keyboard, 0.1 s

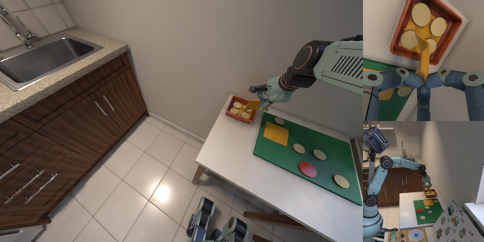R 352 382 369, 11 93 36, 51 -37 78, 3, tips 0 -10 131, 8 5 132, -8 5 131. Base. Camera 514, 0 82 57, 100 0 0

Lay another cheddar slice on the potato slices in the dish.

> a8 w12 k5 j2 x3
